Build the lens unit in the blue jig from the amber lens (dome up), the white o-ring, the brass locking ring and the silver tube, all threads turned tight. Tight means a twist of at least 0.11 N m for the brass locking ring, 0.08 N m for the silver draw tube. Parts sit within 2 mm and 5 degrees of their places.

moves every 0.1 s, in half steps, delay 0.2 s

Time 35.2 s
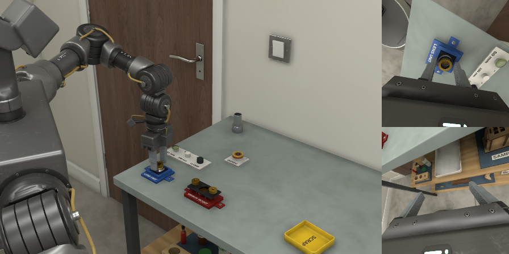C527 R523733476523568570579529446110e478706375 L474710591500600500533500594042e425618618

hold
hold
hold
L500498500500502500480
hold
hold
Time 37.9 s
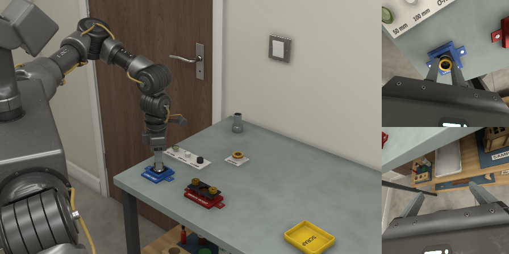C527 R523733476523568570579529446110e478706375 L474710591500600500493500400029e426612617

L500502500500622500500
L500502500500620500500
L498502499500622500500e500508500
L498502499500622500500
L500502500500620500500
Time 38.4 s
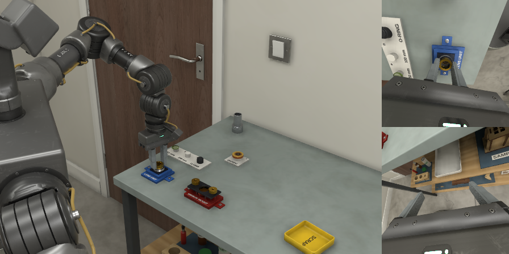C527 R523733476523568570579529446110e478706375 L474710591500600500410500457029e427612617

L500502500500620500500
L501502498500594500500
L501502498500552500500
hold
hold
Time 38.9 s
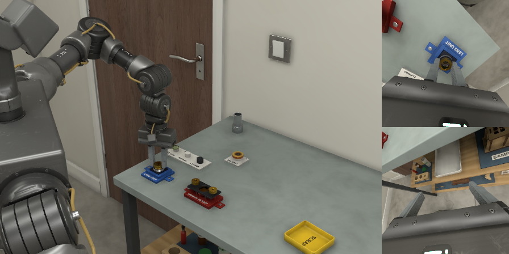C527 R523733476523568570579529446110e478706375 L474710591500600500408500538029e427612616

hold
L500500500
hold
hold
hold
L500500500500500500510
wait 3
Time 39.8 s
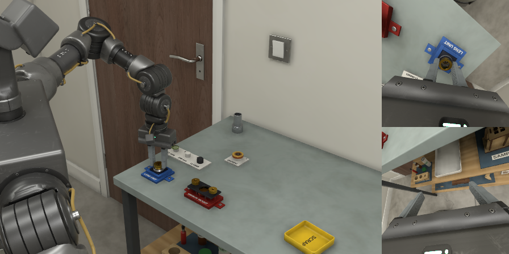C527 R523733476523568570579529446110e478706375 L474710591500600500408500540039e427612616

L500500500500482500500
L500498500500438500500
L498498499500400500500
L498500499500382500500
L500500500500378500500e495506504
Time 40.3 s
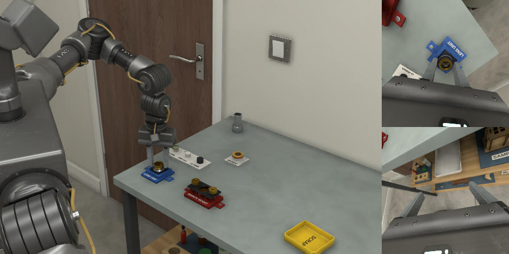C527 R523733476523568570579529446110e478706375 L474710591500600500400500504039e426613617

L500500500500378500500
L501500498500378500500
L500500500500378500500e496508502
L500498500501378498500
L500500500501378498500
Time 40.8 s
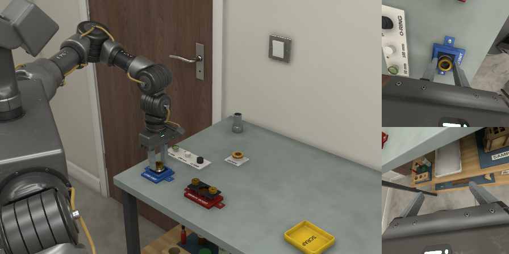C527 R523733476523568570579529446110e478706375 L474710591500600500448500415039e426615617

L500500500500378500500e500506500
L500500500500376500500
L500500500500376500500
L500500500500378500500
L500500500500378500500e499504502
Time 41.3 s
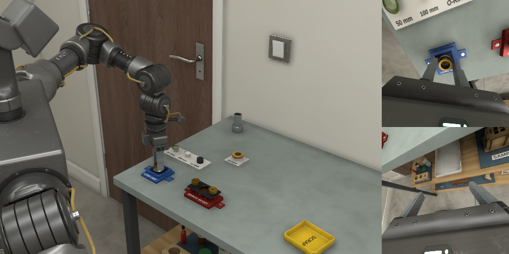C527 R523733476523568570579529446110e478706375 L474710591501600500548500412039e425617618

L500500500500378500500
L498500499500380500500
L500500500500380500500e504496498
L500500500500378500500e508484496
L500498500500376500500
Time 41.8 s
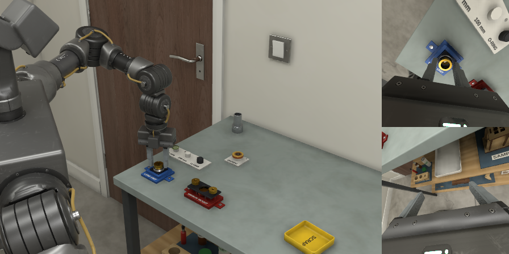C527 R523733476523568570579529446110e478706375 L474710591500600500600500498039e425618618

L500498497500376500500
L498500499500378500500
L500500500500380500500e500506500
L500500500500378500500e500498500
L501500498500376500500e504490498
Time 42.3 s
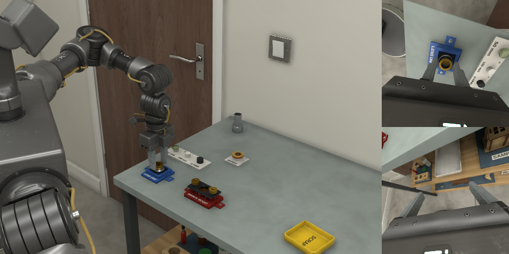C527 R523733476523568570579529446110e478706375 L474710591500600501551500586039e425619618

L500500500500378500500
L500500500500396500500e500498500
L499500502500438500500
L500498500500478500500
hold
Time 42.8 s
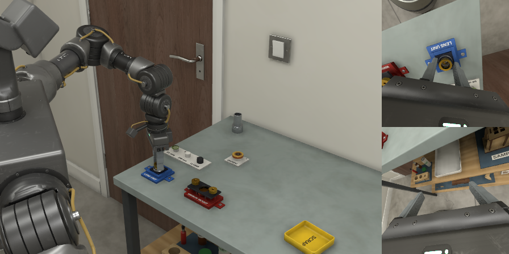C527 R523733476523568570579529446110e478706375 L474710591499600500464500593039e425618618

hold
L500500500500500500484
hold
hold
hold
hold
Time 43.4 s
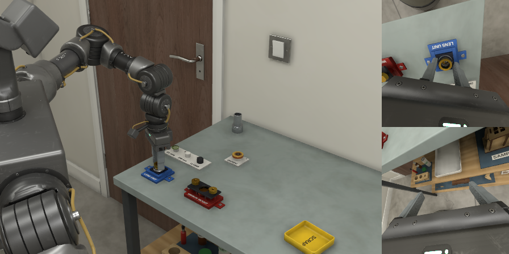C527 R523733476523568570579529446110e478706375 L474710591499600500462500593030e425618618

hold
L500500500500504500493
L500500500500538500500
L500500500500584500500
L500500500500614500500e504490498
L500500500500620500500
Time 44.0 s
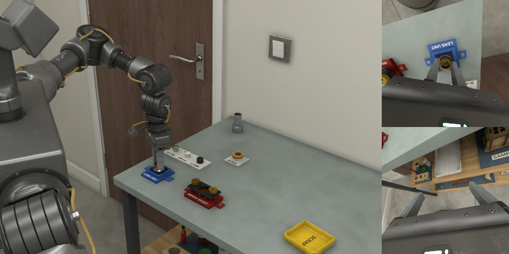C527 R523733476523568570579529446110e478706375 L474710591499600500478500598029e425618618

L500500500500622500500
L500500500500624500500e500490500
L500500500500622500500
L500500500500622500500
L500500500500622500500e501492498
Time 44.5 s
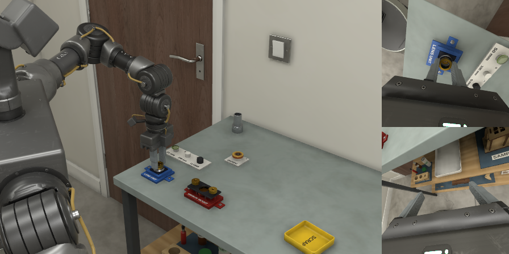C527 R523733476523568570579529446110e478706375 L474710591500600500574500568029e426615617

L500500500500624500500
L500500500500624500500
L500500500500622500500e501488498
L500500500500622500500
L500500500500622500500
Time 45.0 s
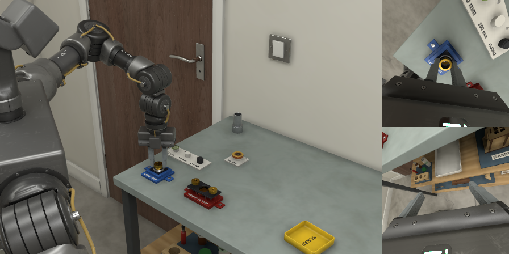C527 R523733476523568570579529446110e478706375 L474710591500600500595500469029e426613617

L500500500500622500500
L500500500500622500500
L500500500500622500500
L500500500500622500500
L500502500500620500500
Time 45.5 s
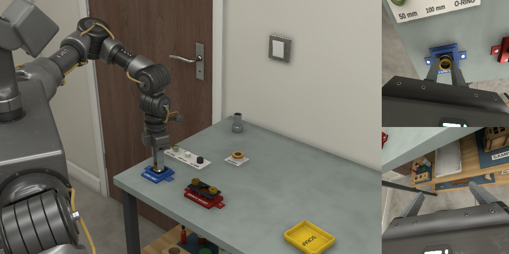C527 R523733476523568570579529446110e478706375 L474710591501600500520500402029e426612617

L500502500500624500500
L501502498500624500500e503504500
L501502498500622500500e498510503
L500502500500622500500
L500502500500622500500
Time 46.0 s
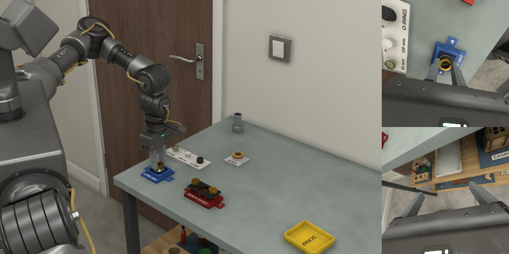C527 R523733476523568570579529446110e478706375 L474710591500600500424500435029e426612617

L500502500500622500500
L500502500500618500500
L500502500500584500500e505490496
L500502500500540500500
hold
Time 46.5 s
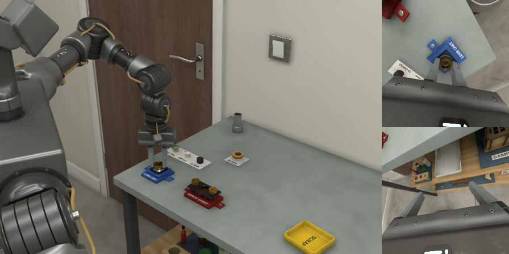C527 R523733476523568570579529446110e478706375 L474710591500600500405500531029e427611616

hold
L500502500500500500510
hold
hold
hold
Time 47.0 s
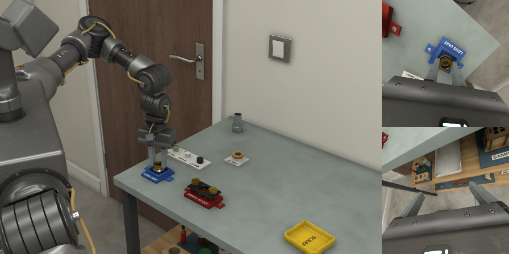C527 R523733476523568570579529446110e478706375 L474710591500600500408500540031e427611616

L500498500500496500500
L501498498500462500500
L501498498500416500500
L500500500500386500500
L499500502500378500500e496508502
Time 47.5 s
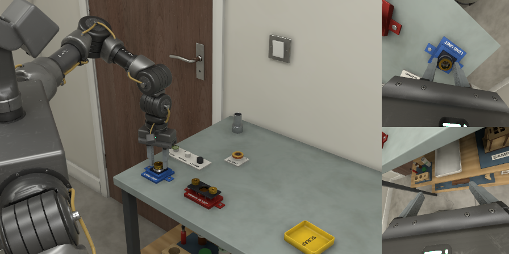C527 R523733476523568570579529446110e478706375 L474710591500600499403500524039e427612616

L498500499500378500500
L500500500501378498500
L500500500500378500500
L500500500500376500500e500506500
L500500500500378500500
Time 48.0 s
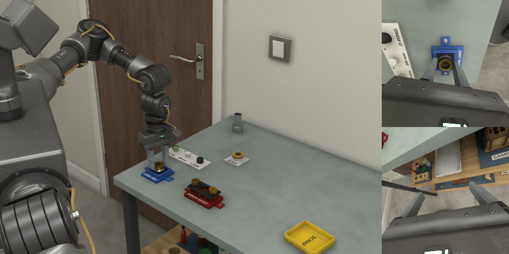C527 R523733476523568570579529446110e478706375 L474710591501600500431500428039e426615617

L500498500500378500500
L500500500500378500500
L500500500500378500500e500504500
L500500500500380500500
L500498500500378500500
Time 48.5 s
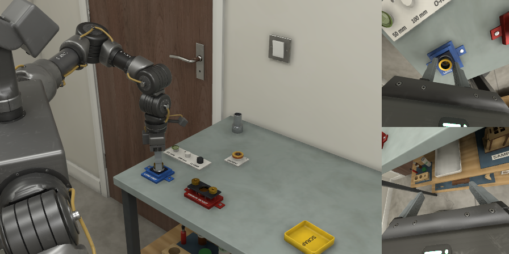C527 R523733476523568570579529446110e478706375 L474710591501600500529500404039e425616618

L498500499500378500500
L498500499500376500500e504504498
L498502499499378502500
L500500500500378500500
L500500500500380500500e501508498
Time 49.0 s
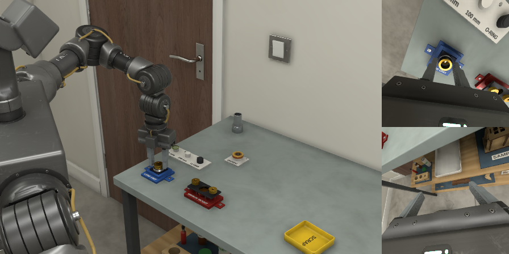C527 R523733476523568570579529446110e478706375 L474710591500600500598500478039e425618618

L500500500500380500500e504490498
L500500500500378500500
L500498500500378500500
L498500499500378500500e501506498
L500500500500378500500
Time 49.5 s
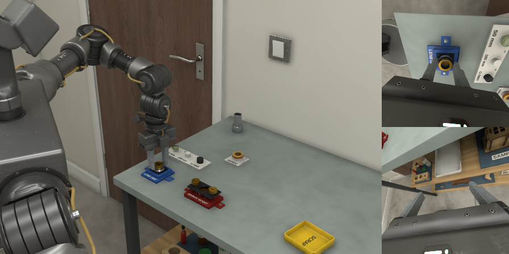C527 R523733476523568570579529446110e478706375 L474710591500600500567500574039e425618618

L500500500499378502500
L500498500500380500500e500506500
L498500499500416500500
L498500499500460500500
hold
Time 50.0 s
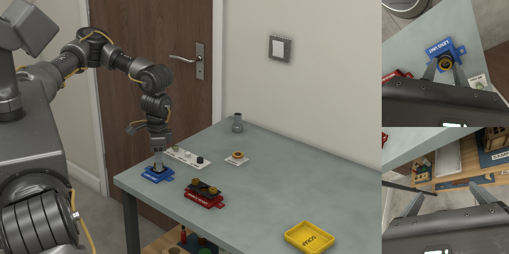C527 R523733476523568570579529446110e477705375 L474710591499600500471500596039e425619618

hold
L502500501500502500484
L500500500
hold
hold
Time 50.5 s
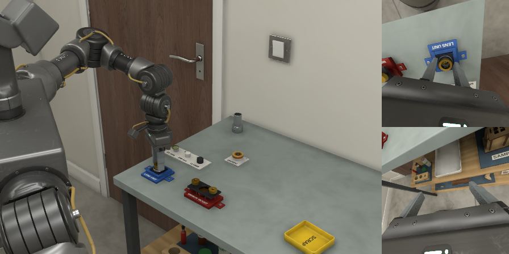C527 R523733476523568570579529446110e477705375 L474710591499600500463500593031e425620618

L500500500500502500500
L500500500500538500493
L498500499500584500500
L498500499500614500500e500492500
L500500500500620500500
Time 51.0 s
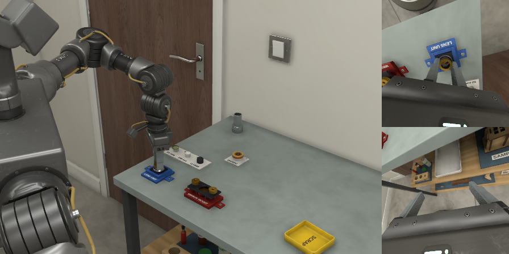C527 R523733476523568570579529446110e477705375 L474710591499600500489500599029e425619618

L500500500500622500500
L500500500500622500500e504488498
L500500500500622500500
L500500500500622500500
L500500500500622500500
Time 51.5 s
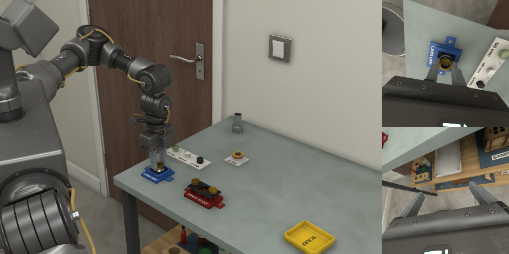C527 R523733476523568570579529446110e478706375 L474710591500600500580500560029e426617617

L500500500500624500500e505488496
L500500500500622500500
L500500500500624500500
L500500500500622500500
L500500500500622500500e501490498
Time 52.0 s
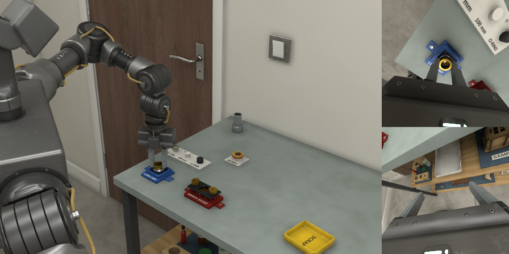C527 R523733476523568570579529446110e478706375 L474710591500600501592500460029e426615617

L500500500500622500500
L500500500500622500500
L500500500500622500500e505490496
L500500500500622500500
L500500500500622500500
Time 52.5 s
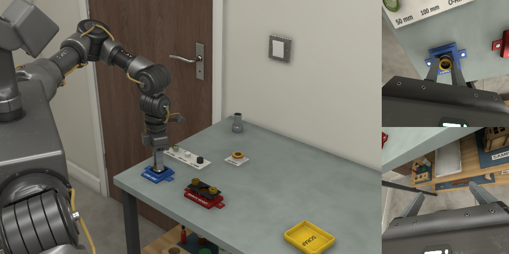C527 R523733476523568570579529446110e478706375 L474710591500600500510500400029e426613617

L501500498500622500500
L501500498500620500500e499508502
L501500498500622500500
L500500500500622500500
L500500500500624500500
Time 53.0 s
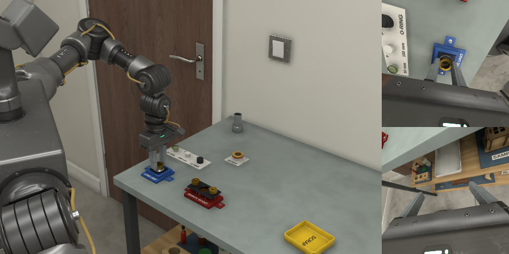C527 R523733476523568570579529446110e478706375 L474710591500600500419500441029e426613617

L500500500500624500500e505488496
L501500498500620500500
L501500498500584500500
L501500498500540500500
hold
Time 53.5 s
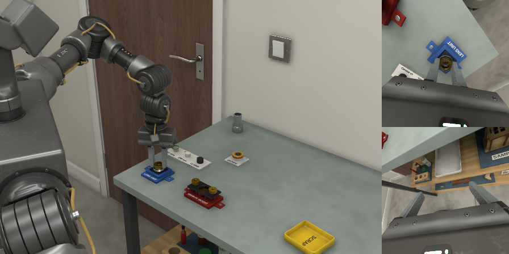C527 R523733476523568570579529446110e478706375 L474710591500600500406500535029e427611616

hold
L500500500500500500510
hold
hold
hold
L498500499500496500500
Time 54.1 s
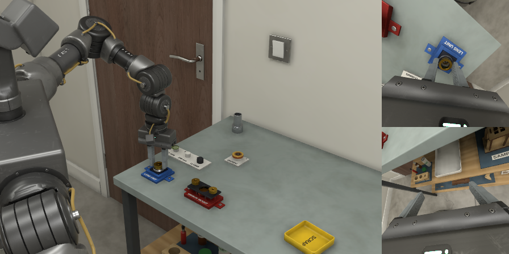C527 R523733476523568570579529446110e478706375 L474710591500600500408500539039e427611616

L498500499500460500500
L500500500500414500500
L500500500500382500500e496504502
L500500500500374500500
L500500500500374500500
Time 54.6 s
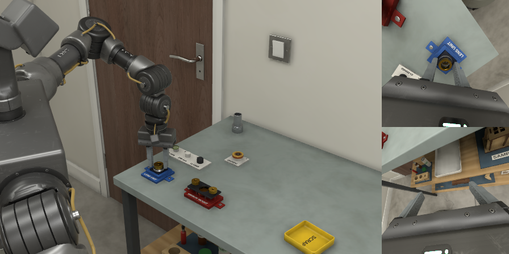C527 R523733476523568570579529446110e478706375 L474710591500600500400500502039e427612617

L500498500500374500500
L500500500500372500500e495508504
L500500500500372500500
L500500500500374500500
L500500500500376500500e500506500
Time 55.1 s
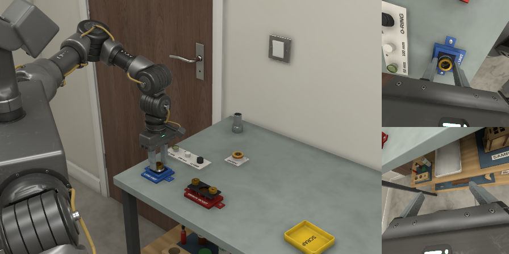C527 R523733476523568570579529446110e478706375 L474710591500600500452500412039e426614617

L500500500501374498500
L500500500500374500500
L498500499500372500500
L500500500500374500500e500504500
L500500500500374500500
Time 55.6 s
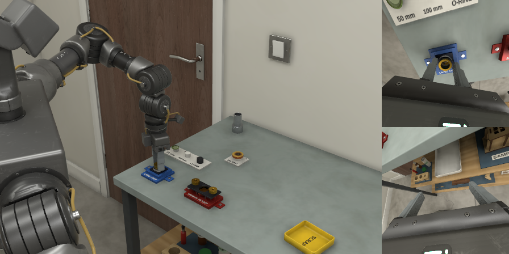C527 R523733476523568570579529446110e478706375 L474710591500600500556500417039e425617618

L500498500500376500500
L500498500500374500500
L498500499500378500500e500506500
L500500500500412500500
L500500500500458500500
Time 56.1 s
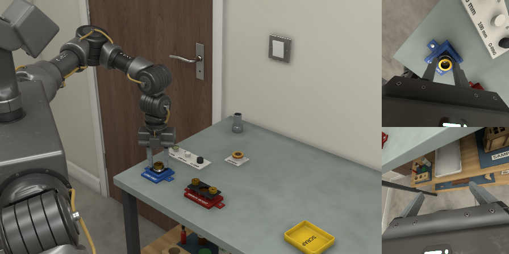C527 R523733476523568570579529446110e478706375 L474710591500600500599500510039e425619618

hold
hold
L500500500499502502485
hold
hold
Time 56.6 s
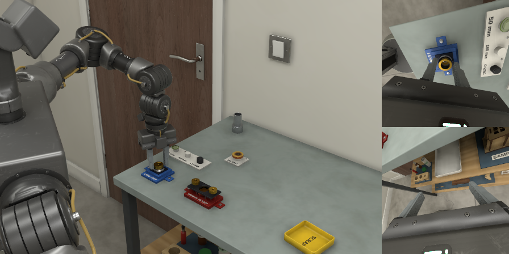C527 R523733476523568570579529446110e478706375 L474710591500600500592500539039e425619618

hold
L500500500501502498500
L500500500501538498500
L500500500500586500494
L501500498500618500500e504490498
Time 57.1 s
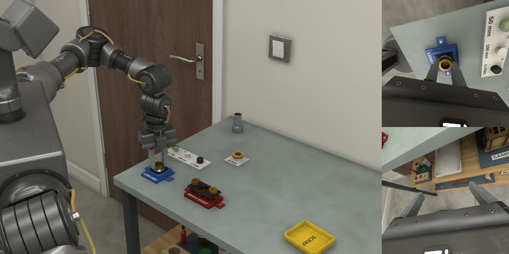C527 R523733476523568570579529446110e478706375 L474710591500600500593500536029e425619618

L501500498500626500500
L500500500500626500500
L500500500500626500500
L500500500500628500500e500490500
L500500500500626500500
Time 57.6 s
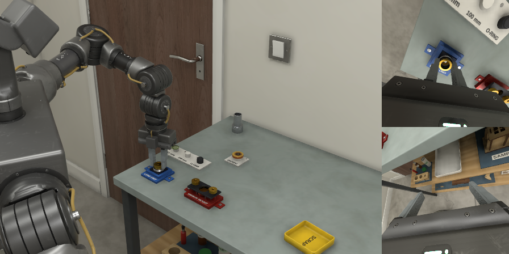C527 R523733476523568570579529446110e478706375 L474710591500600500580500441029e425617618

L500500500500628500500
L500500500500628500500e501492498
L500500500500626500500
L500500500500626500500e505488496
L500500500500614500500
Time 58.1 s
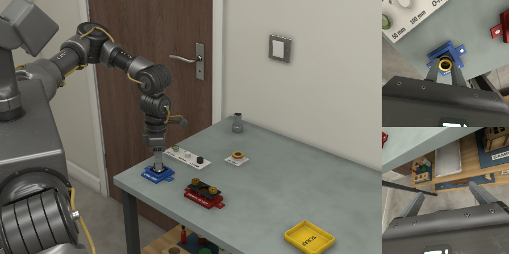C527 R523733476523568570579529446110e478706375 L474711591500600500484500401029e426615617

L500500500500600500500
L500500500500576500500
L500500500500558500500
L500500500500536500500
hold
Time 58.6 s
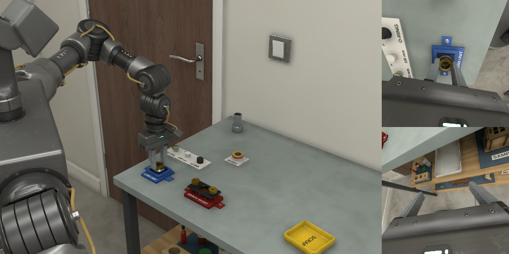C527 R523733476523568570579529446110e478706375 L474711591500600500415500447029e426614617

hold
hold
L500500500500502500514
hold
hold
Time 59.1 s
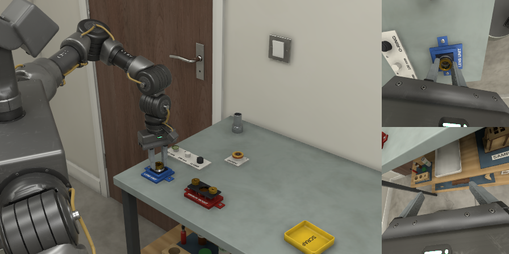C527 R523733476523568570579529446110e478706375 L474711591500600500410500456032e426613617

hold
L500492500501496498500
L502474501503484495500
L512454514507468490500e484470501
L536440540510452483500
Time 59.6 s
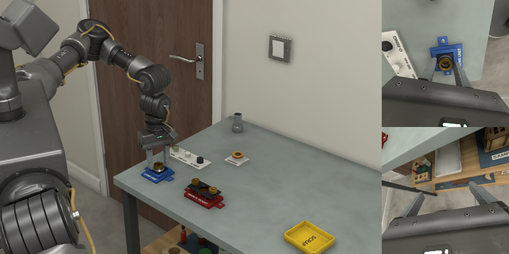C527 R523733476523568570579529446110e478706375 L474709591502600501412502453043e425613617

L560436564512440476500
L579442585510434473500
L590454598509432470500
L594464603507432469500
L595472601504436466500e522502493
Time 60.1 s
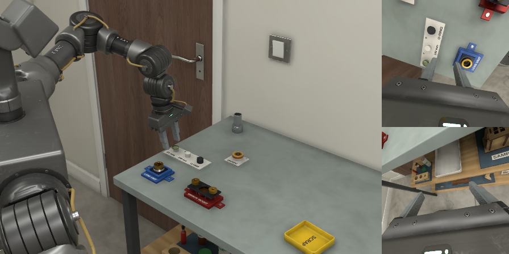C527 R523733476523568570579529446110e478706375 L489694608518597514448521417043e423607617

L597476602502436462500
L597482605502436460500
L599490606500436458500
L600496605497438456500
L598502604495442455500
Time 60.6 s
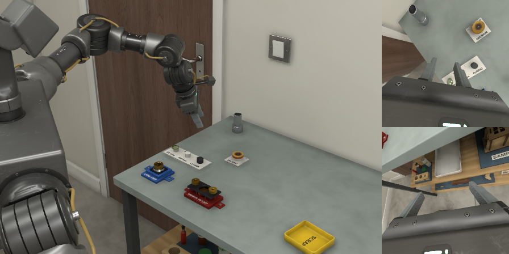C527 R523733476523568570579529446110e478706375 L513689634535589530508529405043e430610615

L593510597492442453500
L579520583491444450500
L561526563492450453500
L538526539494466467500
L522518521496480478500
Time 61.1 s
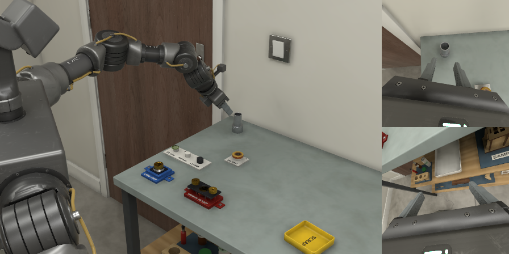C527 R523733476523568570579529446110e478706375 L534692656549575545560508420043e441623611

L511510505
L504504501501496496500
hold
hold
hold
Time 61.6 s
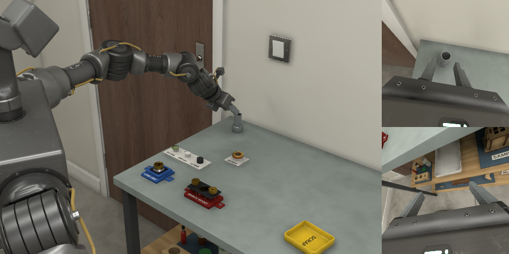C527 R523733476523568570579529446110e478706375 L537694658552571548568500427043e443627610

L510516510
L522532521
L532544527
L532542527
L523530519
L514516512
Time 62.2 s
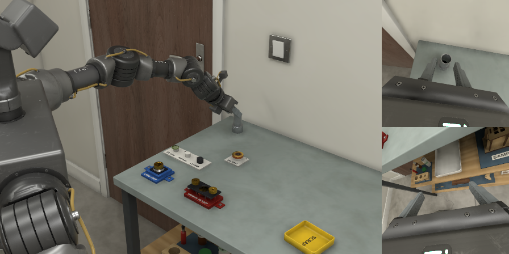C527 R523733476523568570579529446110e478706375 L542701663552571548568500426043e453634602

L505506506
hold
L500500500
hold
hold
